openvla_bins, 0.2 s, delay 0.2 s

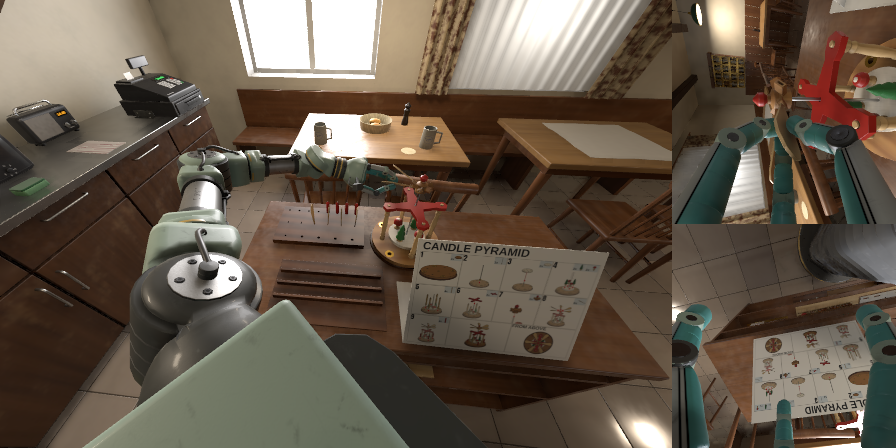R 418 183 207, 0 71 70, -67 -52 53, 142, tips 0 -82 147, 71 41 147, -71 41 147. L 169 -127 677, 97 21 15, -23 97 12, 3, tips 0 11 147, 6 -6 147, -7 -5 146. Base. Head 48 44. Camera 668, 0 -71 -70

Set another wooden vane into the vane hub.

128 128 128 128 128 128 255 128 128 128 128 128 128 128 128 128 128 128 128 128 128 128 32 128 131 127 132 126 128 125 127 128 128 128 128 128 128
